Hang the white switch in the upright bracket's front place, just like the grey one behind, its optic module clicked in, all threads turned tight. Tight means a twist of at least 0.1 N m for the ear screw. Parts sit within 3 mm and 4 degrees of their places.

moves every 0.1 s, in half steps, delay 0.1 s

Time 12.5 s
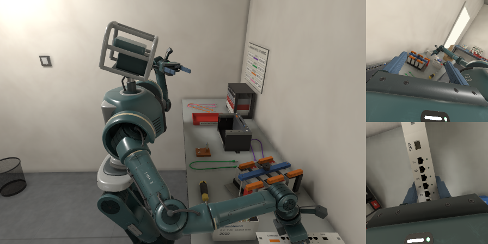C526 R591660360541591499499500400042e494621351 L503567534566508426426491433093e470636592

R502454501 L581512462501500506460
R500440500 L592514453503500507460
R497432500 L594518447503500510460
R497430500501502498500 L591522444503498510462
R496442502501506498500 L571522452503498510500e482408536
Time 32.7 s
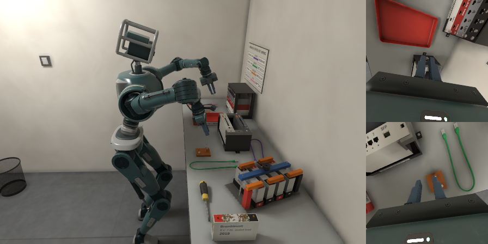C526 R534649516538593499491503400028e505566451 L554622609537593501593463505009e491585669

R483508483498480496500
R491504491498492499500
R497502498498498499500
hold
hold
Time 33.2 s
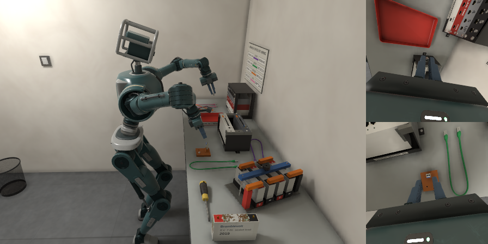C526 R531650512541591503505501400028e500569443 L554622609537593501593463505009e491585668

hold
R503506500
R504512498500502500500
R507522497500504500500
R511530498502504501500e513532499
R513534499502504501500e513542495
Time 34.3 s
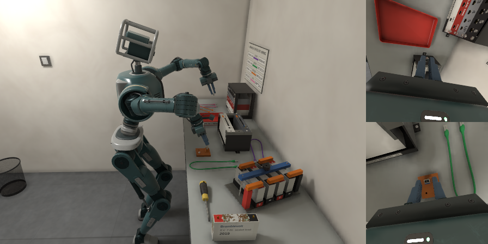C526 R535661512541591501501501400028e504578444 L554622609537593501593463505009e491585668

hold
hold
R500500500500500500479
hold
hold
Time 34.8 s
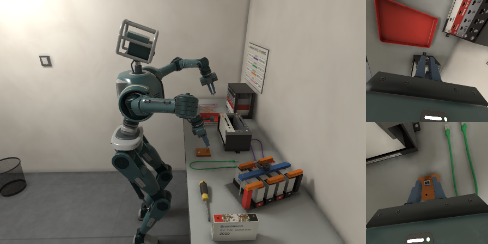C526 R535663512541591501501501400024e505579444 L554622609537593501593463505009e491585668

hold
hold
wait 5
R500494500
R500488500
R500476500
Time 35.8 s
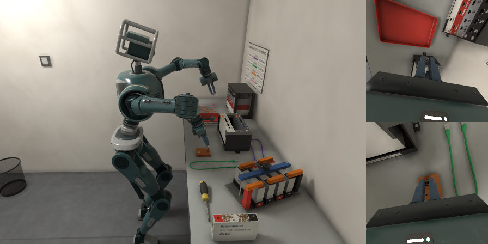C526 R535662512541591501501501400013e505579444 L554622609537593501593463505009e491585668

R500462500
R502442501
R503428502e477458494
R513418506e478452499
R526414516
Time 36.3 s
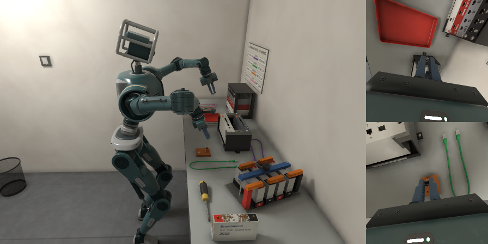C526 R536650512541591502501501400013e501573442 L554622609537593501593463505009e491585668

R542420527
R556432535500502500500
R568448543
R574464548
R574482548e536492560
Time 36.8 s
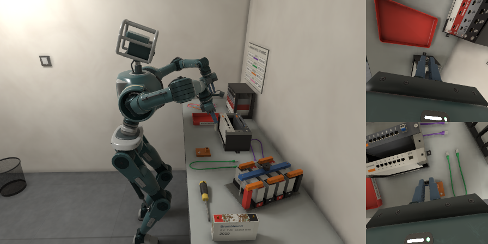C526 R548630519540592501500501400013e502564450 L554622609537593501593463505009e491585668

R568492543
R548498532
R531500519
R514500508
hold
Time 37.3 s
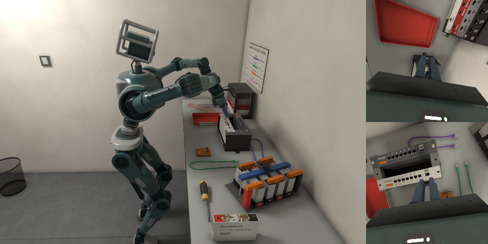C526 R563628529540592502500501400013e510563462 L554622609537593501593463505009e491585668

hold
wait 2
R503502500
R508502499
R513506499
R517510500498498499500
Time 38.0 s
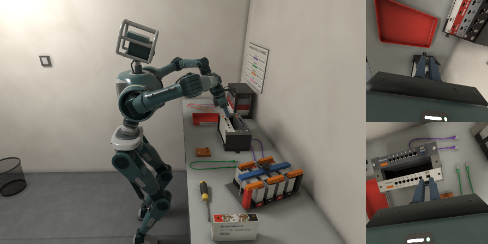C526 R565628529540591502500502400013e510564462 L554622609537593501593463505009e491585668

R517512500
R513514499
R507516500
R503518500
R500516500
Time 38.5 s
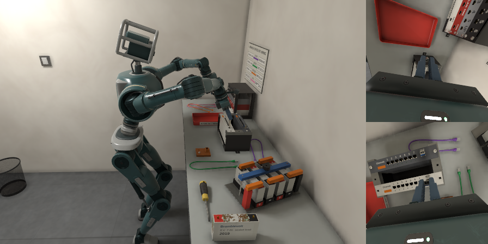C526 R568632529541591501501501400013e512566464 L554622609537593501593463505009e491585668

R500514500
R500510500
R500508500
hold
hold
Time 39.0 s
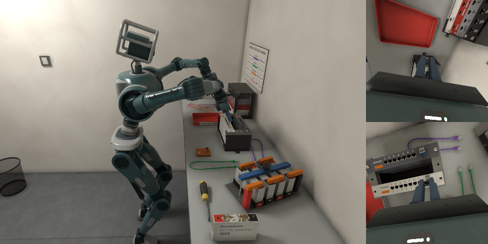C526 R568635529541591502501501400013e513568464 L554622609537593501593463505009e491585668

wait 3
R504500498
R506502499
R506506499
R503510500
R501518498500500500500
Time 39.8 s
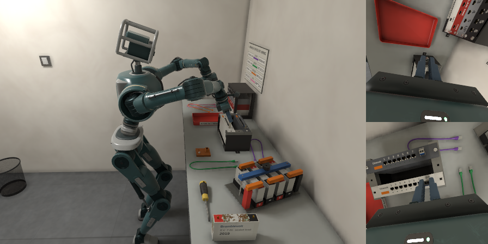C526 R569636529541591501501501400013e513568464 L554622609537593501593463505009e491585668

R500524500
R500530500
R502536501
R503540500e507512505
R503540500e507512505
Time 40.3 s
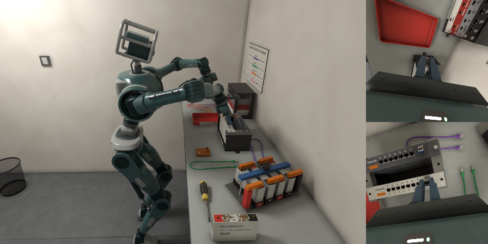C526 R569641529541591501501501400013e514571464 L554622609537593501593463505009e491585668

R504542498e507514505
R504542498
R504534498
R504530498
hold
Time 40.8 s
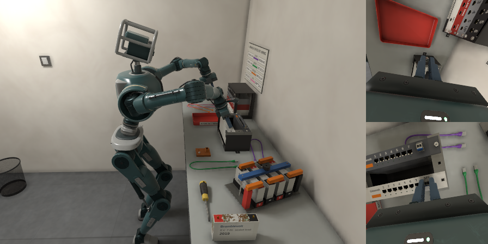C526 R569644529542591502501501400013e515572465 L554622609537593501593463505009e491585669

hold
hold
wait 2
R503510500
R501498498
R500496500
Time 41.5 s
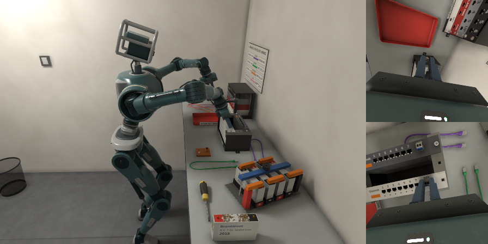C526 R569645529541591502501501400013e515572465 L554622609537593501593463505009e491585668

hold
R500496500
hold
hold
R500496500500500500511
hold
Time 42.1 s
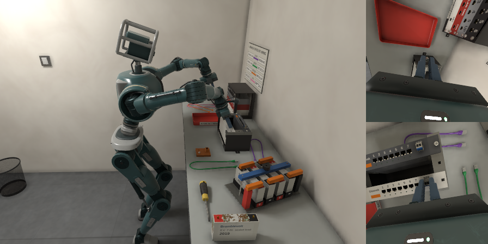C526 R569644529541591501501501400014e515572465 L555622609537593501593463505009e491585668

hold
hold
R497498500
R493490500
R485480497497494500500
R475472490495488504500
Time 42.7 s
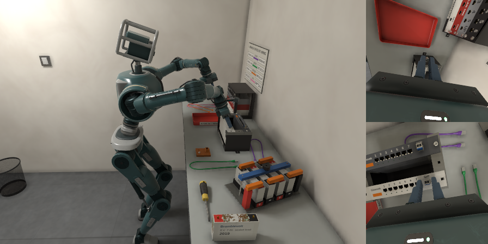C526 R568643529540591502502501400024e514571464 L554622609537593501593463505009e491585668

R463474483491476506500
R450480474483460510500
R443488467479446512500
R438498459478438514500
R437508458477434515500
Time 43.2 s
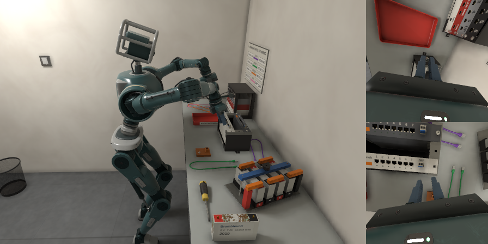C526 R556637523533594502536490407024e509567457 L554622609537593501593463505009e491585668

R440518460477432515500e477504464
R447530465480430515500e480508469
R452544468483430517500
R453554469484430518500
R455558470486428517500
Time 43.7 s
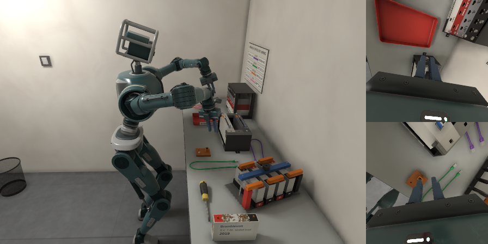C526 R541645513518598502586485451024e503570446 L554622609537593501593463505009e491585669

R456560472488428516500
R456560472491428516500
R458556473494430515500e491524481
R463550476498438513500
R470538484499452512500
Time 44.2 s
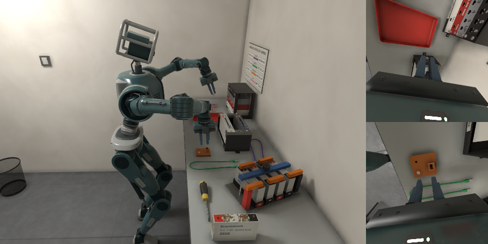C526 R529660505503600501599496515024e501578440 L554622609537593501593463505009e491585668

R481526489500466507500
R490514493499480504500
hold
hold
R500500500
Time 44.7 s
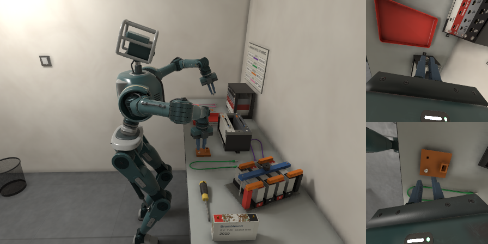C526 R525665503498600501593501536024e500582438 L554622609537593501593463505009e491585668

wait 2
R499504504
R497510508
R496516512
R495522514
R495526514
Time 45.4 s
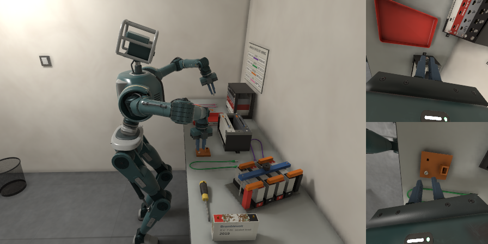C526 R525667505498600501593501536024e502582440 L554622609537593501593463505009e491585668

R496526512501500498500
R497522508
R500516503
R500510500
R500506500
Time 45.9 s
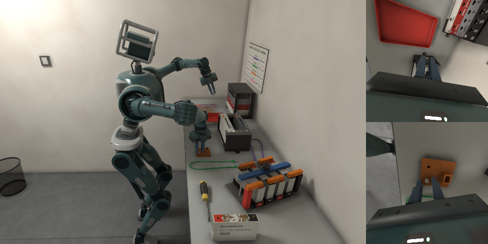C526 R524673507499600502594500535024e504585442 L554622609537593501593463505009e491585668

hold
hold
R500500500500500500476
hold
hold
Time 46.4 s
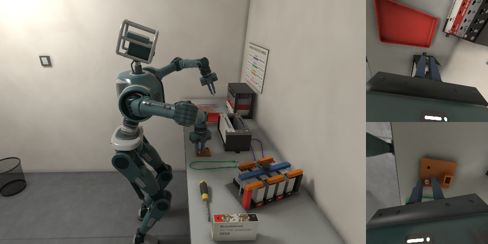C526 R524674507499600502594500535019e505586442 L554622609537593501593463505009e491585668

hold
hold
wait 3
R500496500 L502502497499498502500
R500492500 L503504492
R500480500500494500500 L506506485499496504500
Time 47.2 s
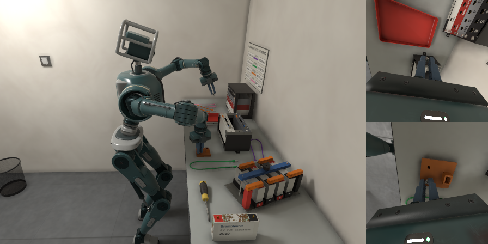C526 R524673507499600502594500535009e504586442 L555622608536593500593464506009e492585668

R500466500500484500500e494476501 L509508480498494506500
R500446500500470500500 L512512472496490509500
R502428501500456500500 L516514467495488511500
R510418503500442500500 L519516459496486512500
R520414507500432500500 L520518455495486514500
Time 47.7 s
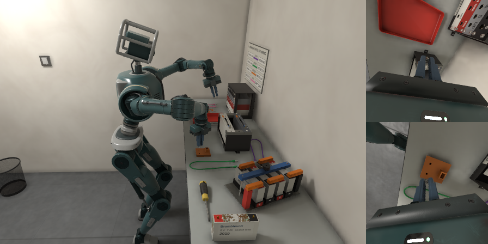C526 R524660507499600502581500559009e502580441 L558625601529596500595472515009e498585663

R537420514498426499500 L521520453497486515500
R553430518498426499500 L524520453497484515500
R567442523500426500500e523480536 L524520453497484515500
R578452526500426500500 L524520453497484515500
R584464530498426499500 L521518453498484513500
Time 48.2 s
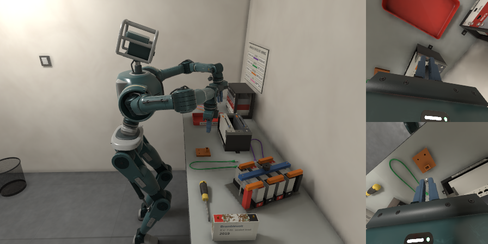C526 R537640512499600502526499597009e503573445 L564630589515599501595486529009e509585649

R588476531498424499500 L521518453498484513500
R591488530500424500500 L520516458498486513500
R593496532501426498500 L518516464497488510500
R585500529500432497500 L514512470499490509500
R573500525500442497500e529510560 L510510475500492507500
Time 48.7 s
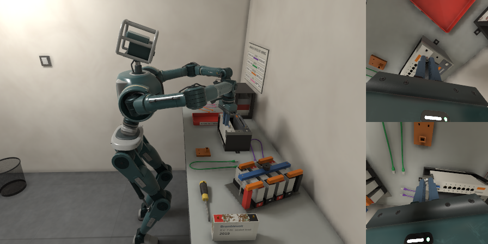C526 R561636520498600502459498591009e514575460 L569635577503600500591497542009e517587634

R554500517500458497500 L507506483499494504500
R535502510500474497500 L505504489
R517502504500486500500
R504500501500496500500 L501500498500500500500
hold
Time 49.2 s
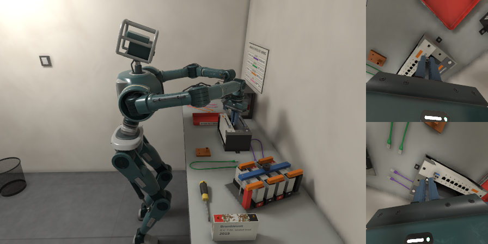C526 R572636523498600502435498576009e519578471 L571636574500600500589500545009e519588629

hold
R500500500
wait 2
R497502498 L498502503
R493506493500504500500 L496506509502500501500
R489512487500506500500 L493512517502502501500
R487518484500508500500 L489518522
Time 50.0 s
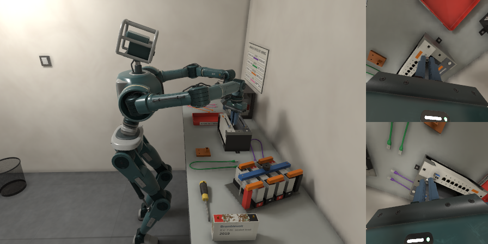C526 R571637523499600501436498577009e519578470 L570637575500600500589500545009e519588629

R486522485500508500500 L491520520500502500500
R488522489500506500500 L492522514
R495522494 L497522508502502501500
R500522497 L498520503
R500520500 L500518500500500500500
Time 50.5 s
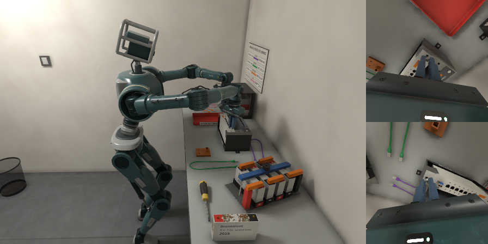C526 R568642520499600501441498580009e517580465 L568642579499600501590500543009e518591634

R500516500 L500516500
R500510500 L500512500
R500506500 L502508501
R500506500
hold
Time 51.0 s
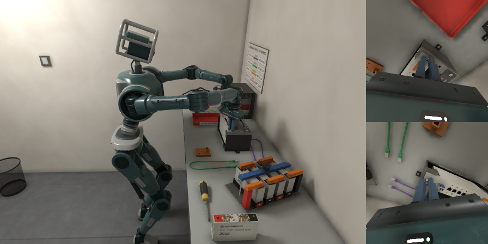C526 R568645519499600501441498580009e518581465 L568645579499600501590500543009e518592634

hold
hold
hold
R500506500499546502500 L502506501500546500500
R500506500499592502500 L502506501500592500500
R500506500500612500500 L502506501500612500500
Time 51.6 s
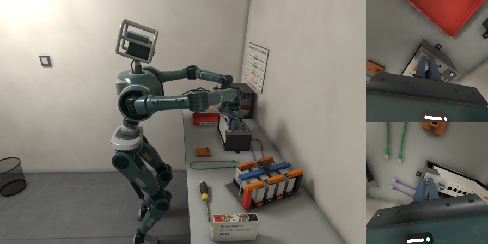C526 R568645519499600501451498587009e518581465 L568645579499600501595500531009e518593634

R500506500500614500500e498488503 L502506501500614500500
R500506500502614501500 L502506501500614500500
R500506500502612501500 L502506501500614500500
R500506500500614500500 L502506501499614502500
R500506500499614502500e500484510 L502506501499614502500
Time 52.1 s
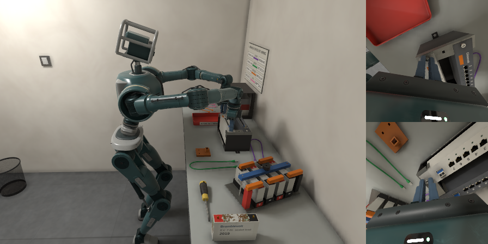C526 R568645519499600502549499587009e517579466 L568645579500600501576501435009e518593634

R500506500499614502500 L502506501500614500500
R502506501500614500500 L502506501500614500500
R502506501500612500500 L502506501499614502500
R502506501500612500500 L502506501499614502500
R502504501500614500500e497482508 L502506501499612502500
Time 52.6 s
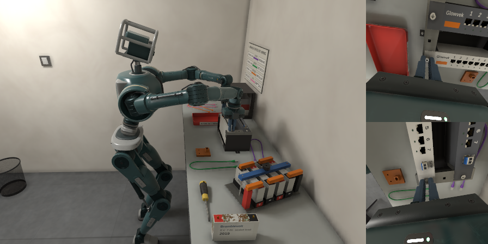C526 R568645519499600501600501501009e517575467 L568645579500600501481501402009e518594634

R502504501500614500500 L502506501500614500500
R502504501500614500500 L502506501500614500500
R503504500500614500500e497484510 L502506501499614502500
R503504500500614500500 L502506501499614502500
R503504500500614500500 L502506501499614502500
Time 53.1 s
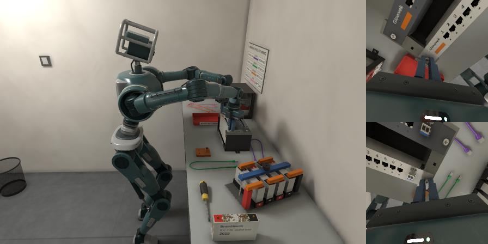C526 R568645519498600502551502414009e516571469 L568645579500600501406500466009e518594634

R503504500498614499500e501496506 L502504501500614500500
R503504500498614499500 L502504501500614500500
R504504498500614500500e500498503 L502504501499614502500
R504504498500614500500e500500500 L502504501499614502500
R504504498500614500500 L502504501500614500500
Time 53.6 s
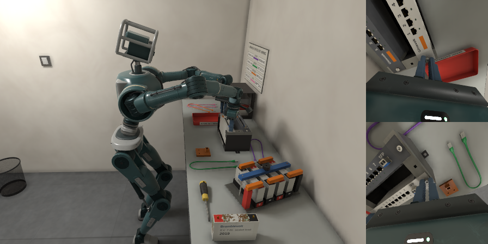C526 R568645520498600502452501412009e516568471 L568645579500600501423499564009e518595634

R504504498500614500500e501504498 L502504501500614500500
R504504498498614499500 L502504501500614500500
R502504497498612499500e502506497 L502504501500614500500
R502504497500614500500 L502504501500614500500
R502504497500606500500 L502504501500606500500
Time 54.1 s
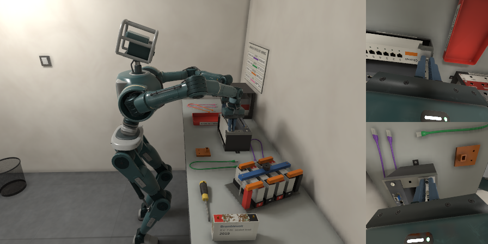C526 R568645520499600501400499497009e516568471 L568646579500600501517499599009e518595634

R502504497499568502500 L502504501500568500500
R502504497499526502510 L502504501500526500510
R502504497500506500507 L502504501502506501507
hold
L498500499500500500500
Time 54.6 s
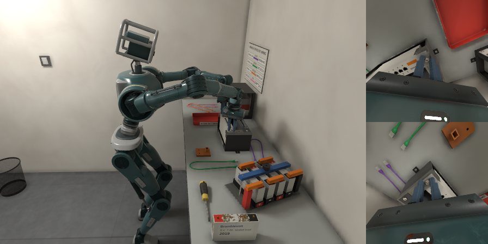C526 R568646519498600502411498546016e516568471 L568646579499600501563499578016e518595634

hold
L500500500
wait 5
R499500502
hold
hold
hold
R500502500500454500500 L500500500500454500500
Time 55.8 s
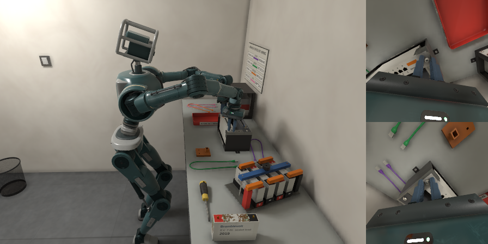C526 R568646520499600502411498546016e516567471 L568646579499600501563499578016e518595634

R500502500500408500500 L500500500500406500500
R500502500500390500500 L500502500500388500500e500494500
R500500500500390500500 L500502500500388500500
R500500500500390500500 L500500500501388498500
R500500500500390500500 L498500499503388500500
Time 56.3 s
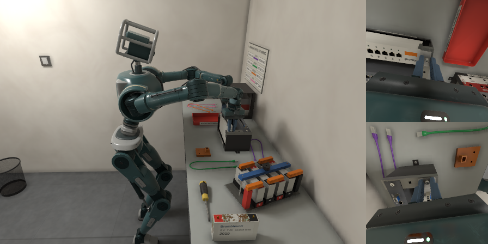C526 R568646520498600502403499474016e516571469 L568646579499600501493499600016e518594634

R500500500500390500500 L498502499502388501500
R500500500500388500500e501508496 L500500500500386500500
R502502501501388498500 L500500500500386500500
R502500501501388498500 L500500500501388498500
R500500500500390500500 L500500500501388498500
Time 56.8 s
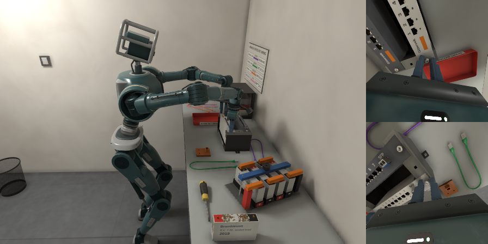C526 R568646520499600501472501404016e517575468 L568646579499600501410499544016e518594634

R498500499500390500500 L500500500500386500500
R500500500500388500500 L502500501500386500500
R500500500500388500500 L500502500500388500500
R500502500500390500500 L500500500501388498500
R500500500500390500500e501506498 L500500500501386498500
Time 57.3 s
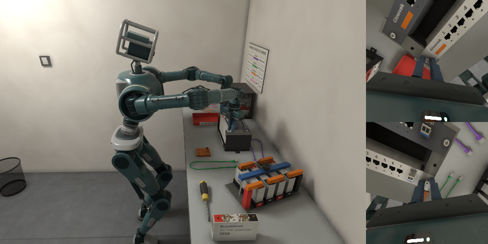C526 R568646520499600501568502427016e518579466 L568646579499600501417500445016e518594634

R499500502500388500500 L500500500500386500500
R499500502500388500500 L500500500500388500500
R500502500500390500500 L500500500502388501500
R500500500500390500500 L500500500502386501500
R500500500500388500500 L500500500500386500500
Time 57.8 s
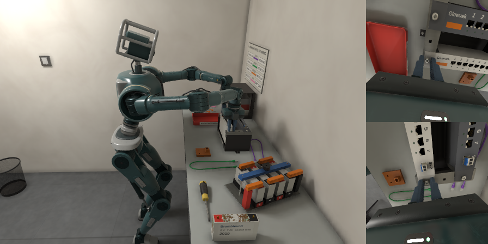C526 R568646520499600501598501520016e518582465 L568646579499600501506501400016e518594634

R500500500500388500500 L500500500501388498500
R500500500500390500500e502504501 L500500500501388498500
R500500500500390500500 L500500500500388500500e500492500
R500500500500388500500 L500500500500388500500
R500502500500388500500 L500500500502386501500
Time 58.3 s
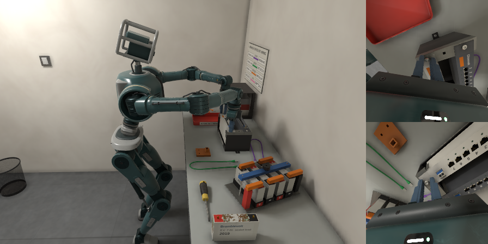C526 R568646520499600501534499594016e518584465 L568646579500600501589501455016e518594634

R500500500500390500500 L498500499502386501500
R500500500500404500484 L500500500500402500484
R500500500500480500500 L500500500500480500500
R500500500500564500500e500490503 L500500500500564500500
R499500502500606500500 L500500500500606500500
